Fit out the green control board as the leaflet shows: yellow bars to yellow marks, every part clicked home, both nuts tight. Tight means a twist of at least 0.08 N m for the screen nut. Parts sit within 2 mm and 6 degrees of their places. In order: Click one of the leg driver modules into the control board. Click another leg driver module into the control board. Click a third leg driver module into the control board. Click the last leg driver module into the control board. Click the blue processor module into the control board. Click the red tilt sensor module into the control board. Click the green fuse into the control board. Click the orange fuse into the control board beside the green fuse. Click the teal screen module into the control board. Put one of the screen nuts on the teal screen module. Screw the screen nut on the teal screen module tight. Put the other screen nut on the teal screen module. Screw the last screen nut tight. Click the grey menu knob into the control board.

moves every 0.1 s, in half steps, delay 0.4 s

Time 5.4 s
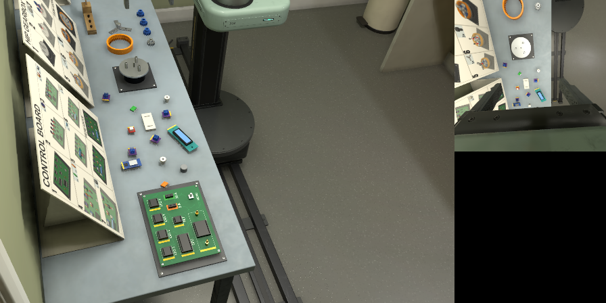C549 R466695540500600500595500531110e513617615

hold
B503500500
B510500500
B521500500
B531500500
B540500500
B548500500
B555500500
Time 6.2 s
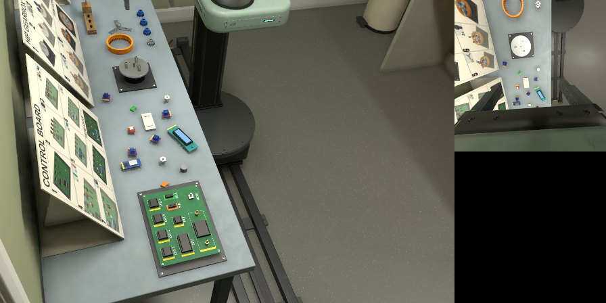C549 R468695536500600500595500531110e515617611

B560500500
B564501501
B566501501
B566499500
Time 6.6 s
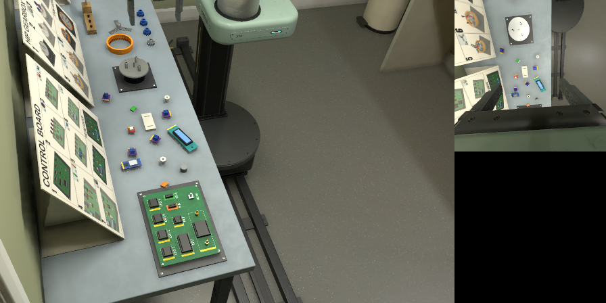C549 R474695516500600500595500531110e521617591

B564500500
B561501500
B557500500
B552500500
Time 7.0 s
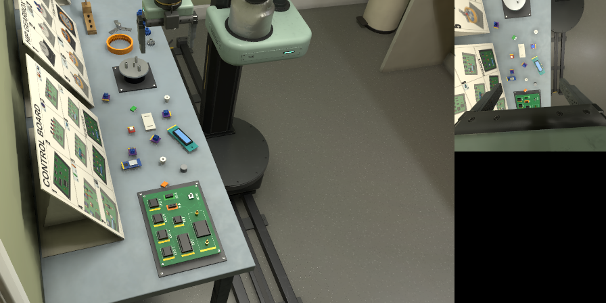C549 R485695485500600500595500532110e530617563

B544500500
B535500500
B526500500
B516500500
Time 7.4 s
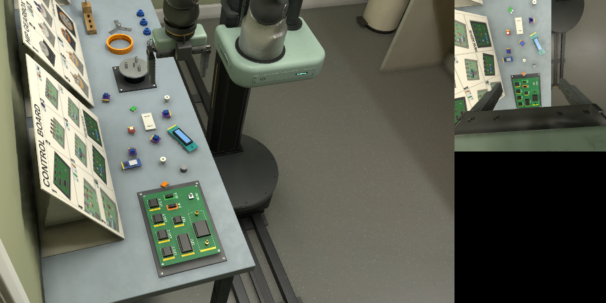C549 R492695464500600500595500532110e539617539

B507500500
hold
hold
hold
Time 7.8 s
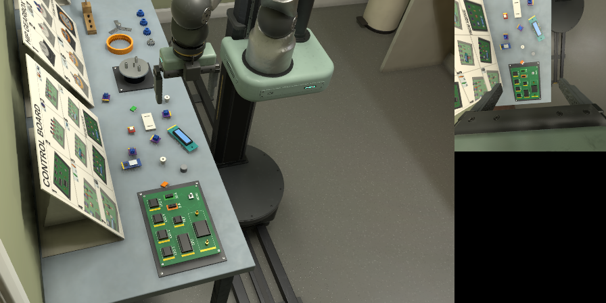C549 R496695452500600500595500532110e543617527

hold
R496512507500500500460
R491528516500504500460
R482550529500512500460
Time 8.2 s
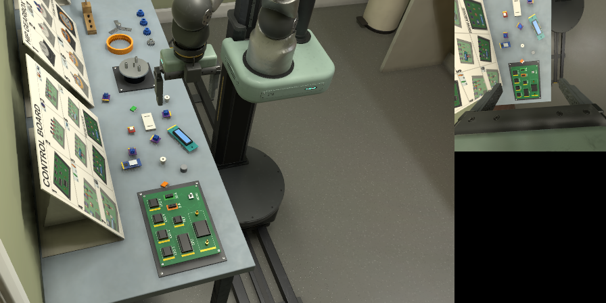C549 R496695452500600500595500532110e543617527

R475572541500520500460
R470586550500528500477
R467594555500536500500
R468596557500538500500
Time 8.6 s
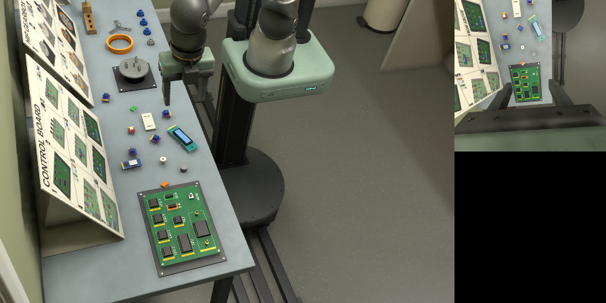C549 R494701456500600500596500527049e542617528

R468598557500538500500
R467596555500536500500
R467598555500536500500
R469600551499536502500
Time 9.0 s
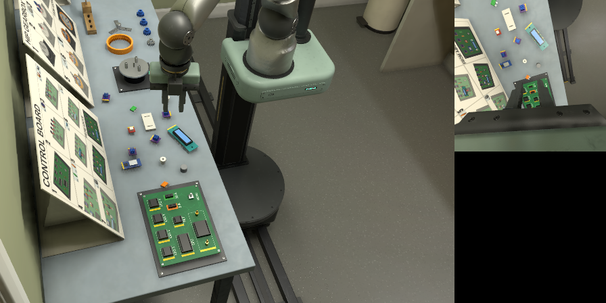C549 R486725469500600500600500499026e539618526

R474598545499534502500
R481586533500526500500
R488572521500516500500
R495552509500508500500
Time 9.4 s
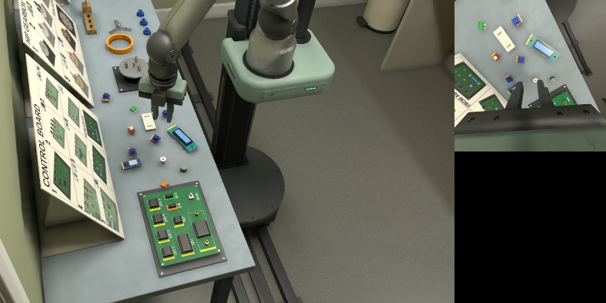C549 R480744480500600500597500474026e531622520

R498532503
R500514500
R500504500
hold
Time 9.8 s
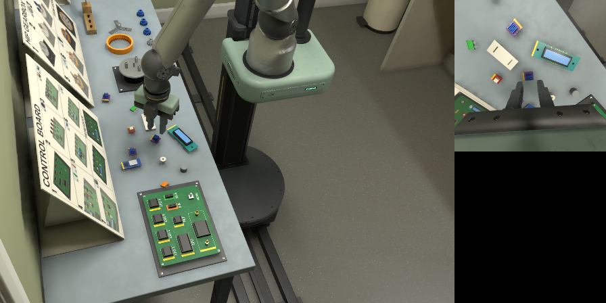C549 R477760485501600500592499461026e522629513

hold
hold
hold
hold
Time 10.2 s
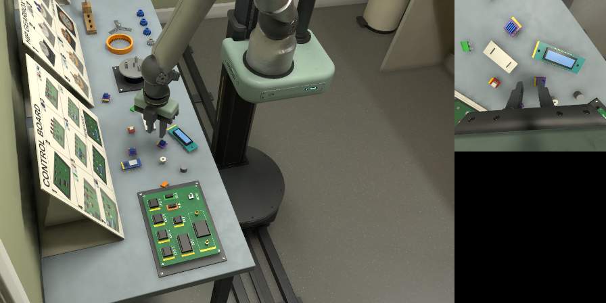C549 R477762485500600500592500461026e521630512

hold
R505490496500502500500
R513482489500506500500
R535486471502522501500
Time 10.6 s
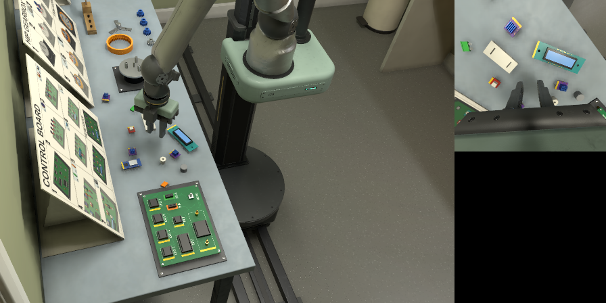C549 R477762485500600500592500461026e521630512

R553492454502538501500
R555500451500540500500
R548506460500534500500
R531514474500520500500
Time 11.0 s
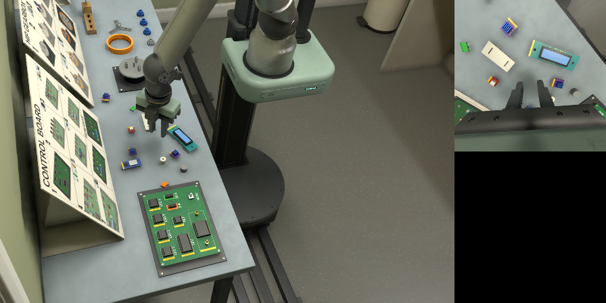C549 R480760482500600500588500453026e526628511

R517516487500508500500
R505510496
hold
hold
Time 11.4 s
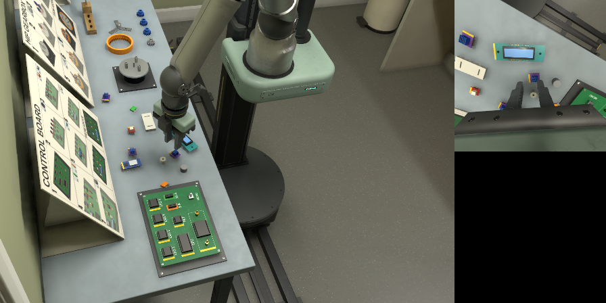C549 R491761473500600500574500433026e533629506

R500500500
R500502500
R500512500500498500500
R500522500500496500500
R500524500
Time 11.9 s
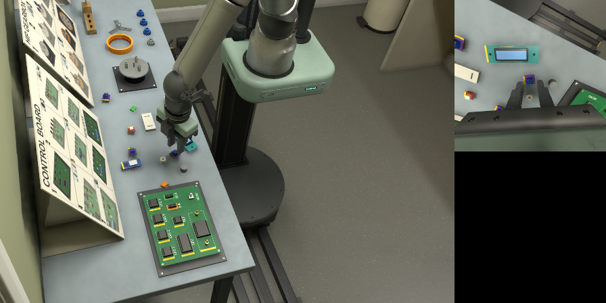C549 R491762472500600500574500432026e533630505

R499520502500498500500
R499514502
R500508500
hold
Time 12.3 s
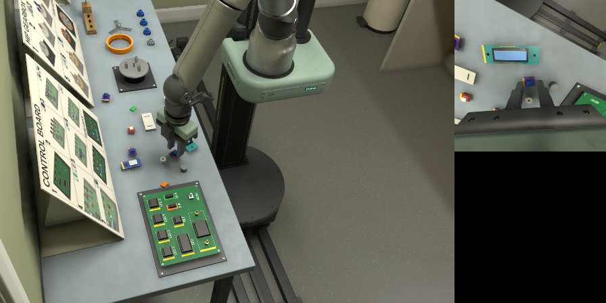C549 R491767472500600500575500434026e531632503

hold
hold
R500500500500500500474
hold
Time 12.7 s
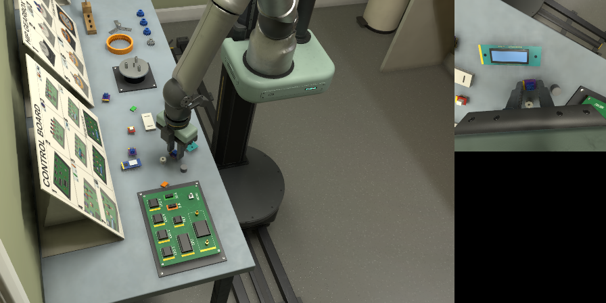C549 R491768473500600500575500434026e530633502

hold
hold
R499492497
R500478496500498500500
R500468479500484500500
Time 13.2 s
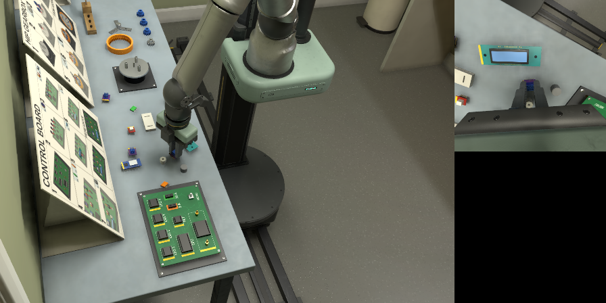C549 R491768473500600500575500434013e530633502

R500462452500460500500
R500468431500440500500
R500480427500426500500
R500490427500420500500
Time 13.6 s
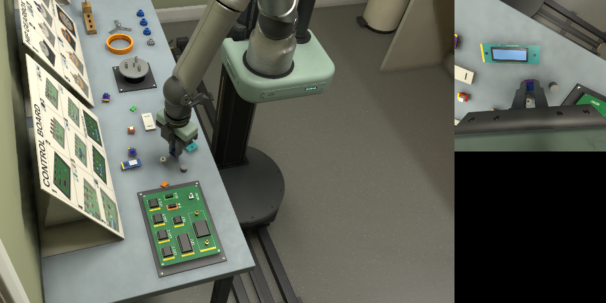C549 R491764470500600500579500438013e532631503

R501496425498420499500
R500500422498420499500
R499502424500420500500
R501500425500420500500
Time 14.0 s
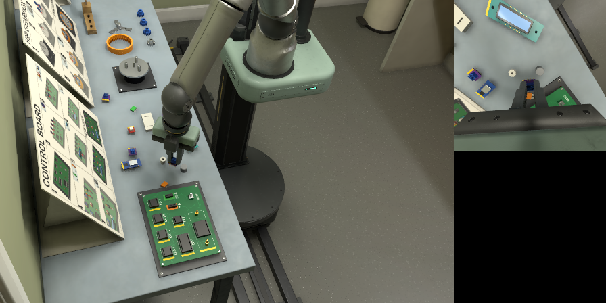C549 R491759455500600501599500487013e530633501

R501500425497418501500
R499500424497418501500
R499500424500420500500
R501500425500420500500
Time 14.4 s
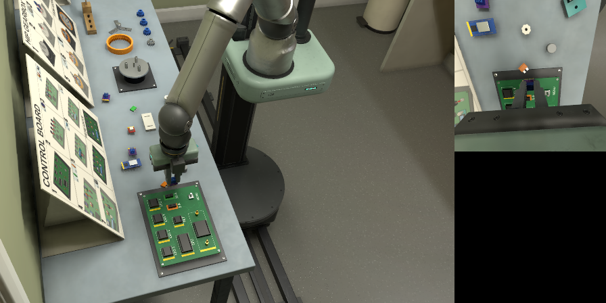C549 R491759438500600501588499548013e525640496

R501500425500418500500
R499500424498418499500
R499502424497420501500
R500504427497430501500
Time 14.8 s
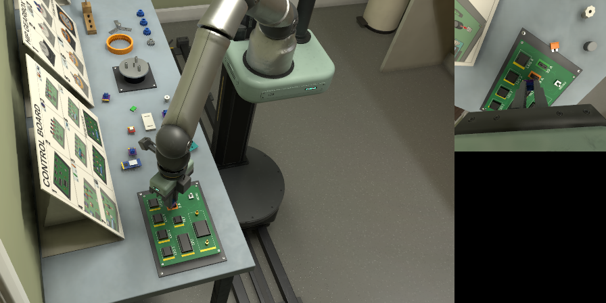C549 R491759421500600501542499591013e519649490

R502506428500446500500
R501510441500466500500
R502516464499484502500
R500514484
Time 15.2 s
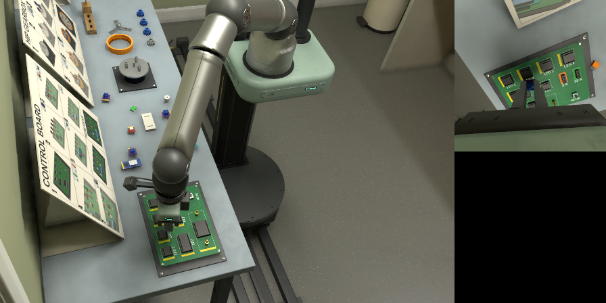C549 R491759402500600500479500598013e515663483

hold
hold
hold
hold
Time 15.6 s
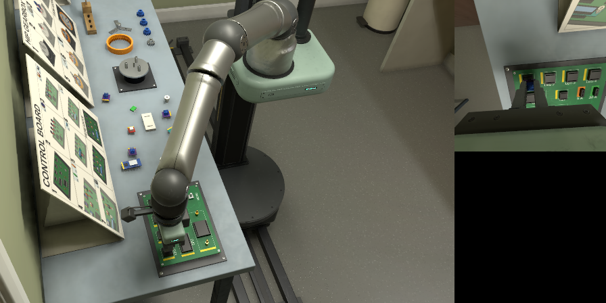C549 R491762395499600500468500595013e516673477

R500502500
R500504500
R500508500
R500510500
R500512500
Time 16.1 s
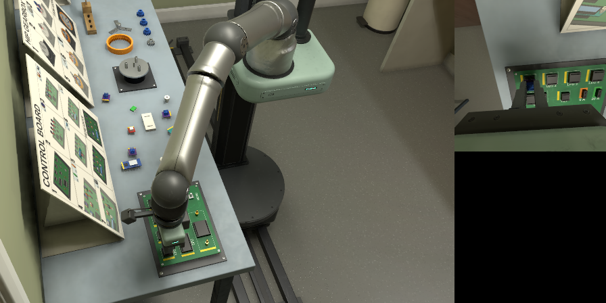C549 R491762395499600500468500595013e516674477

R500516500
R500520500
R500522500
R500512500
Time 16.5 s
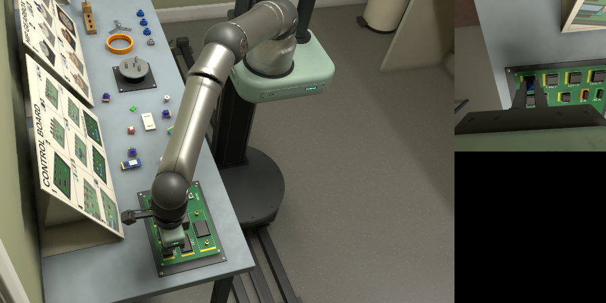C549 R491763395499600500468500595013e516674477

R500500500
hold
R500498500
hold
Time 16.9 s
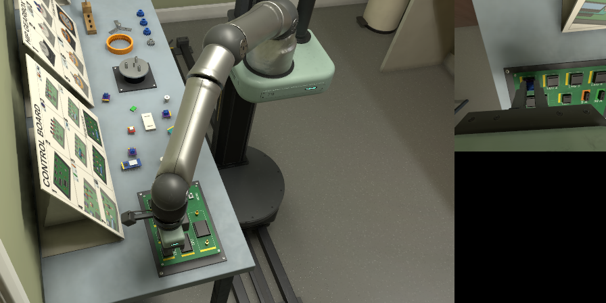C549 R491764395499600500468500595013e516675476

hold
R500498500500500500515
R500498500500500500513
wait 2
R500494500
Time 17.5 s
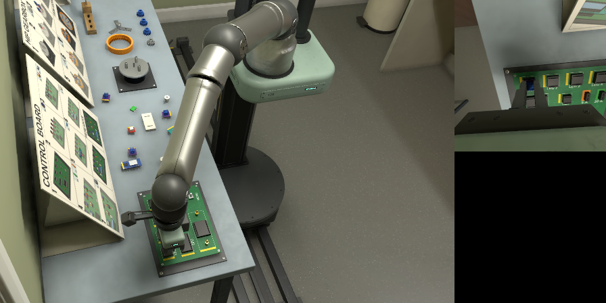C549 R491764395499600500468500595024e516675477

R501480503
R497470526500506500500
R493470565500514500500
R492476596498526499500
